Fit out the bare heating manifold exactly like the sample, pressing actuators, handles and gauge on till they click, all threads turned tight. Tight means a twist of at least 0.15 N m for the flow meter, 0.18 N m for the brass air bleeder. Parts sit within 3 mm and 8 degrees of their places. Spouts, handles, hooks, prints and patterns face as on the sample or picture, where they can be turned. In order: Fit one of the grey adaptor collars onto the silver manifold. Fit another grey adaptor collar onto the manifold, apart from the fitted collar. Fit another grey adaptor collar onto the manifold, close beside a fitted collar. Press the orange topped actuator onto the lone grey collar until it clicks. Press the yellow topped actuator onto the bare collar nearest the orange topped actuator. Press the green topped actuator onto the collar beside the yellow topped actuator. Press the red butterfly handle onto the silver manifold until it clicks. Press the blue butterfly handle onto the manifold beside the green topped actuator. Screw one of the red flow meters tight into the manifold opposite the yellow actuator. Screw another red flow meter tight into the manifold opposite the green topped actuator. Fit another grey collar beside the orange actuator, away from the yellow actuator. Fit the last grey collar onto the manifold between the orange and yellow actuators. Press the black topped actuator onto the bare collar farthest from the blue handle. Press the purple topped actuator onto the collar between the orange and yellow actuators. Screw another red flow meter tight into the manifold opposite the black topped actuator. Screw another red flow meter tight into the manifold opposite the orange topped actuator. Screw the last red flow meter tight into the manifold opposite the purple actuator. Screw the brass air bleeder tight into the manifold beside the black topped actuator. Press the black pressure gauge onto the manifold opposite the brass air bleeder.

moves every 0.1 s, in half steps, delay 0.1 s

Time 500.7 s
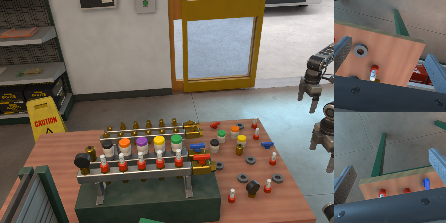C533 R656688538500600500507500400110e713633583 L632688445500600500507500400110e674644387

hold
R500496500 L500496500
R500482500e500482500 L500482500e500482500
R500466500e500464500 L500466500e500464500
R500452500e500454500 L500452500e500454500
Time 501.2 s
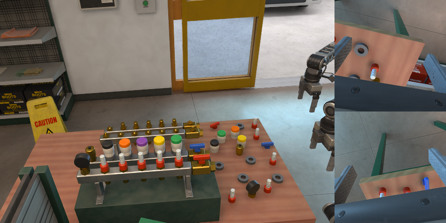C533 R656684538500600500507500400110e713629583 L632683445500600500507500400110e674640387

R500446500e502454498 L500446500e500452502
R500450500e502456498 L500450500e500456502
R500460500e500460500 L500460500e500460500
R500464500e500460500 L500464500e500460500
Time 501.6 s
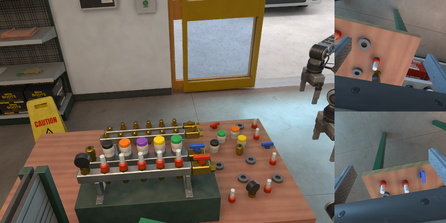C533 R656674538500600500507500400110e713619583 L633673445500600500507500400110e675630388

R500462500e500460500 L500462500e500460500
R500466500e498462502 L500466500e500464498
R500480500e498472502 L500480500e498474496
hold
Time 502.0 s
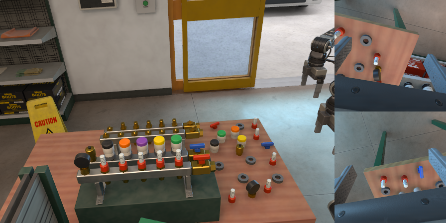C533 R656667538500600500507500400110e713611583 L633666445500600500507500400110e674623387

hold
hold
hold
hold
B500500498
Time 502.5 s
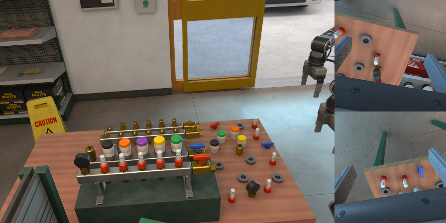C533 R656667538500600500507500400110e713611583 L633666445500600500507500400110e674623387

B501500494
B503500488
B504500481
B505500474
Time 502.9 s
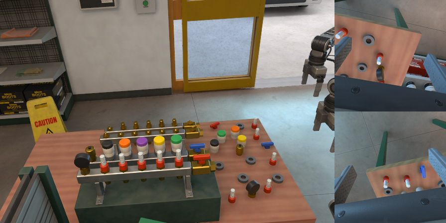C533 R657667541500600500503500400110e716611584 L631666449500600500503500400110e671622390

L500500502 B506500468
R502500502 B507500462
B509499457
B510499452
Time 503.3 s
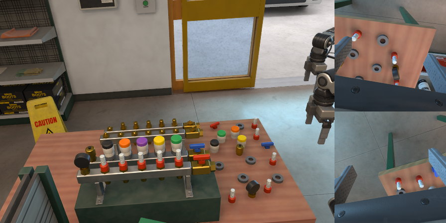C533 R663667551500600500492500400110e726612587 L627666462500600500492500400110e659622399

B511500446
B511500441
B512499437
L500500502 B513499433
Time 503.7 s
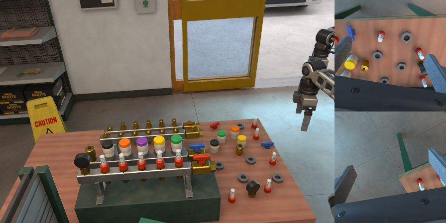C533 R674667564500600500475500403110e742612589 L623666483500600500475500403110e644622415

R500500502 B514499429
B515499425
B515499422
B515499420
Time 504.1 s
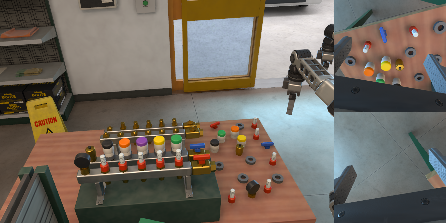C533 R691667579500600500454500411110e763612588 L623666512500600500454500411110e629623441

B516499418
B517499417
L500500502 B517499416
B517498415
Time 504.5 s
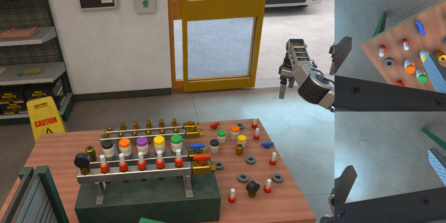C533 R714667590500600500433500425110e786612581 L631666542500600500433500425110e619623472

R502500500 B516498414
B516499415
B516499416
B517499417
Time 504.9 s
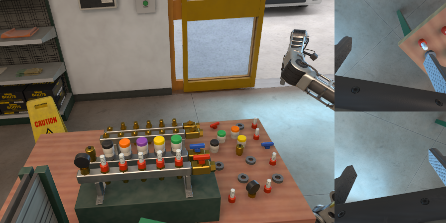C533 R739667595500600500417500445110e806612568 L647666570500600500417500445110e617623505

B516499419
B515499421
B515499424
B515499427
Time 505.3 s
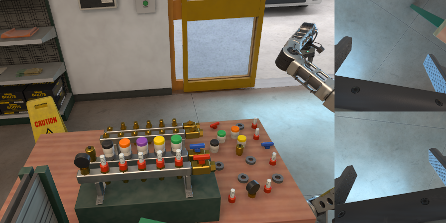C533 R763667594500600500406500466110e822612551 L667666591500600500406500466110e623623536

B514499431
B512499435
L500498498 B511499439
B511499444
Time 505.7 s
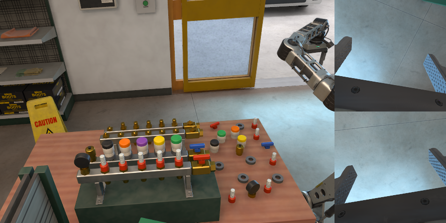C533 R783667588500600500401500486110e832612535 L688666605500600500401500486110e634622559

R498500500 L498500500 B511500449
B509500454
B508500459
B507499465
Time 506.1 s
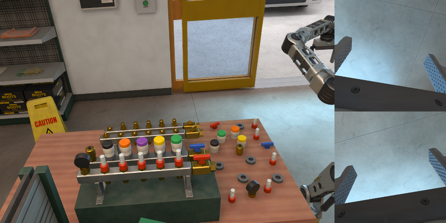C533 R795667583500600500400500500110e836612523 L704666612500600500400500500110e644622575

R500500502 B506500472
L498500500 B504500478
B503500484
R498500500 B502500490
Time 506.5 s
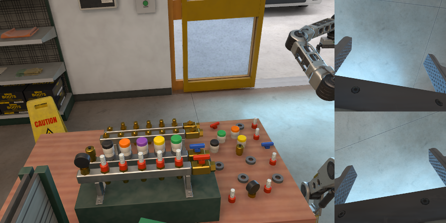C533 R801667579500600500400500507110e838612517 L712666615500600500400500507110e649623582

L500500500
B503500502
B508500507
B513500511
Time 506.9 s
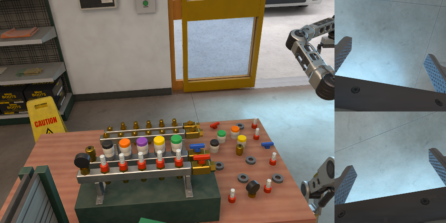C533 R801667581500600500400500507110e838611519 L712666616500600500400500507110e649622583

B519500514
B524500518
B530501522
R498500502 B534501526
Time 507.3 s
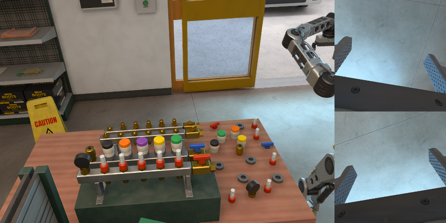C533 R797667595500600500400500502110e837611535 L706666626500600500400500502110e645622589

B539501530
L498500500 B543501534
B548502537
B552502540
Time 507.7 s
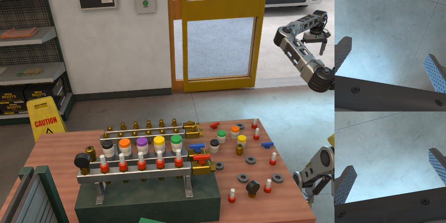C533 R788667621500600500400500492110e833611565 L694666643500600500400500492110e637622600

B555502543
B558502546
B562503548
B565503550
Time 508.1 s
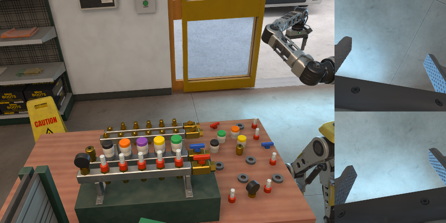C533 R770667654500600500402500478110e823611606 L675666663500600500402500478110e624622613

B567503552
B569503554
B571504555
L498502500 B573504556
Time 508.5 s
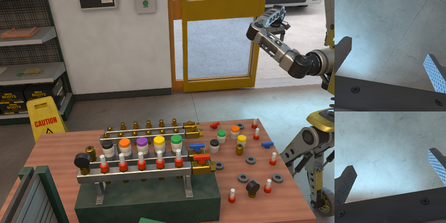C533 R744667691500600500407500463110e804611651 L649666684500600500407500463110e606622626

B574504557
B575504558
B575504558
B574504558
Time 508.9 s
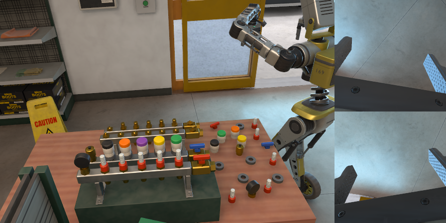C533 R710667725500600500415500447110e776611696 L617666701500600500415500447110e585623637

B573504557
B573504557
B572504556
R498500500 B570503554
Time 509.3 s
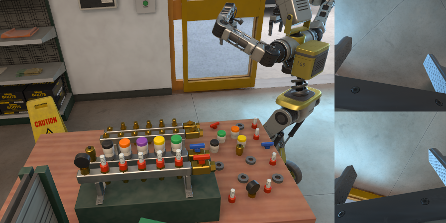C533 R670667752500600500425500433110e741611735 L583666713500600500426500433110e563623644

B568503552
B566503551
B563503549
B559503546
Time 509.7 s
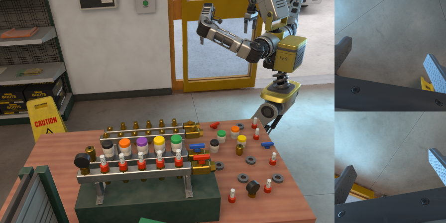C533 R631667770500600500437500423110e703611764 L551666718500600500437500423110e542623647

B556502544
B553502541
B549502538
B544501534
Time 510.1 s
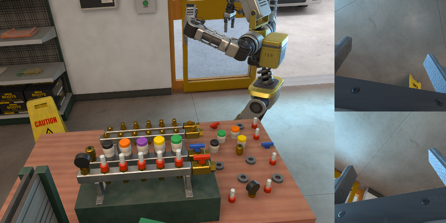C533 R598667780500600500447500415110e670611783 L525667718500600500447500415110e525623647

B540501531
B535501527
R502500500 B531501524
B526500520
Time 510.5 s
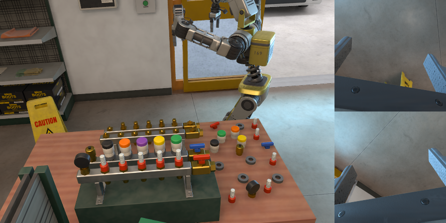C533 R575667785500600500454500411110e647611794 L507667717500600500454500411110e514623646

B520500516
L502498502 B515500511
B510500507
B504500504
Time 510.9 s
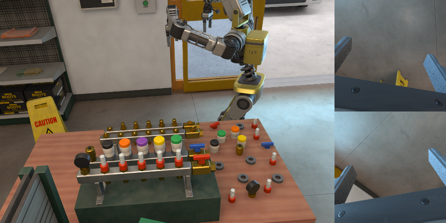C533 R565667786500600500457500409110e636611798 L500666716500600500458500409110e509623645

B502500504
B504500509
R500500500 B508500516
B512500524
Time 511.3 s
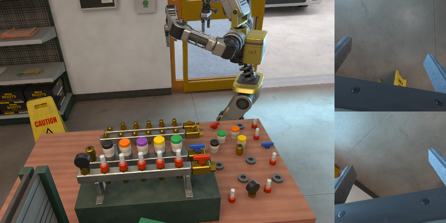C533 R561667785500600500460500408110e632611799 L498666714500600500460500408110e508622643

R498500500 B516501532
B520501539
L498502498 B523501545
B525501552
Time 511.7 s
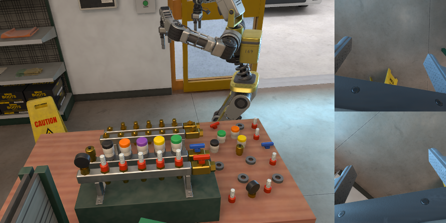C533 R542667782500600500471500404110e610611804 L487666703500600500471500404110e505623634

B528501558
L500500498 B531502563
R498500498 B533502567
B535502572
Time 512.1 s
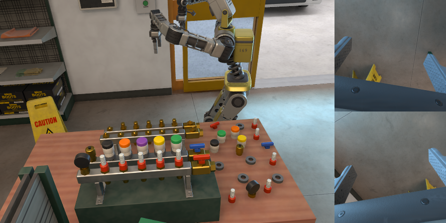C533 R511667772500600500489500401110e575611806 L472666684500600500489500401110e503623620

L500500498 B537503576
B538503579
B539503581
B540503582
